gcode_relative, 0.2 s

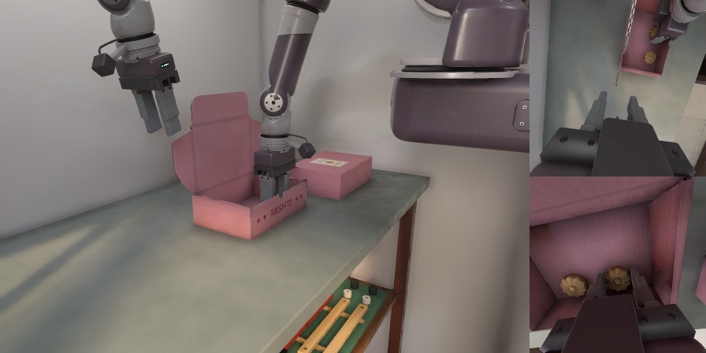R 420 0 24, 0 0 -100, 0 -100 0, 46. L 523 211 216, 0 -26 -97, -100 -2 0, 39. Base. Camera -18 678 318, 54 -79 -28, -83 -56 -1

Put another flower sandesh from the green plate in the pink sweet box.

T1 G91 G1 X-0.3 Y0.3 Z-0.6 A0.0 B0.0 C0.0 S44.1
T2 G91 G1 X-0.3 Y-0.1 Z0.2
